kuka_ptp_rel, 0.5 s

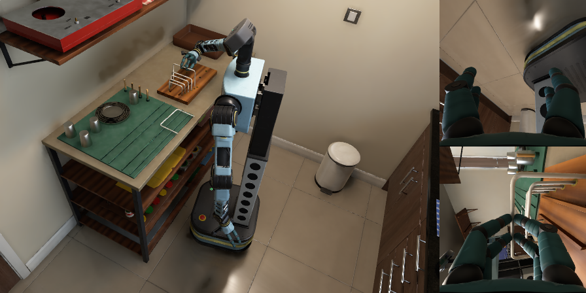R joints 55 69 -86 44 -3 100 -120, 444 -426 993, 21 96 -15, -5 -15 -99, 0, tips 19 -8 131, 19 9 131, -19 8 131, -19 -8 130. L joints -12 33 -76 43 -122 17 -21, -63 328 481, -31 -5 -95, 70 -68 -19, 112, tips 19 66 131, 19 -66 131, -19 -66 131, -19 66 131. Torso joints 746. Base. Camera -60 1267 2128, 9 -69 -72, -97 -23 10

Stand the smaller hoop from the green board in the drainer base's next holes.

R: PTP_REL {A1 -0.46, A2 -0.69, A3 0.01, A4 -0.97, A5 0.07, A6 0.27, A7 -0.47}
R: GRIP(0.0)
